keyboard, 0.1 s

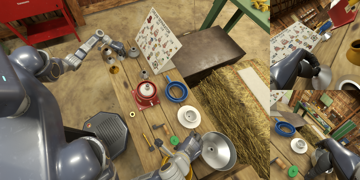R 237 648 8, 20 97 15, 77 -25 59, 96, tips 15 -12 123, 21 106 124, 4 106 125, -13 107 122, -28 104 102. L -114 838 688, 36 93 -11, -88 37 28, 1, tips 15 -38 125, 24 -54 125, 6 -54 126, -10 -40 61, -21 -40 55. Base. Camera 864, -1 92 40, 100 1 0

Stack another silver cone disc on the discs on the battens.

L> d1 r7 s1 x1
